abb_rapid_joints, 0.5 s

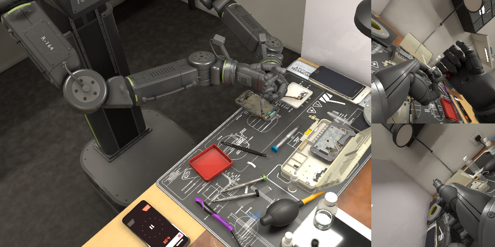R joints 47 5 -84 78 130 45 11, 561 182 162, 40 92 1, 92 -40 -1, 0, tips 46 84 65, 19 39 48, 4 38 45, -11 35 39, -24 36 54. L joints 12 28 -23 78 136 -36 -18, 540 124 85, 7 -100 0, -100 -7 -1, 0, tips 15 -30 90, 17 -45 92, 6 -38 53, -8 -35 47, -18 -35 43. Torso joints 706. Base. Camera 937 -415 763, -53 39 -75, 69 72 -11
T_ROB_R: MoveAbsJ [46.8,5.3,-83.8,78.4,130.0,44.6,11.1], vmax, fine, tool0;
T_ROB_R: g_MoveTo 0.0;
T_ROB_R: Set_thumb [45.6,84.4,65.4];
T_ROB_R: Set_index [18.8,39.2,47.5];
T_ROB_R: Set_middle [4.2,37.7,45.1];
T_ROB_R: Set_ring [-10.5,35.2,38.9];
T_ROB_R: Set_little [-23.6,36.5,53.7];
T_ROB_L: MoveAbsJ [11.5,28.2,-22.9,77.9,135.6,-36.3,-18.3], vmax, fine, tool0;
T_ROB_L: g_MoveTo 0.0;
T_ROB_L: Set_thumb [15.2,-29.8,90.2];
T_ROB_L: Set_index [16.8,-44.9,91.8];
T_ROB_L: Set_middle [5.7,-38.0,53.0];
T_ROB_L: Set_ring [-8.1,-35.2,47.4];
T_ROB_L: Set_little [-18.3,-34.9,42.7];
Set_torso [706.5];
Set_base [0.0,0.0,0.0];

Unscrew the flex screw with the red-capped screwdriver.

T_ROB_R: MoveAbsJ [46.8,5.2,-83.8,78.2,129.7,44.4,11.5], vmax, fine, tool0;
T_ROB_R: Set_index [18.9,40.8,46.6];
T_ROB_R: Set_middle [4.2,39.8,44.7];
T_ROB_R: Set_ring [-10.6,36.5,38.3];
T_ROB_R: Set_little [-23.9,37.1,53.2];
T_ROB_L: MoveAbsJ [-0.1,20.0,-16.0,91.1,131.5,-12.4,-23.1], vmax, fine, tool0;
T_ROB_L: g_MoveTo 0.2;
T_ROB_L: Set_thumb [15.4,-35.4,87.7];
T_ROB_L: Set_index [17.5,-38.6,88.5];
T_ROB_L: Set_middle [5.7,-37.2,53.0];
T_ROB_L: Set_ring [-8.2,-35.3,47.2];
T_ROB_L: Set_little [-18.0,-35.0,42.5];
Set_base [0.1,0.0,0.0];
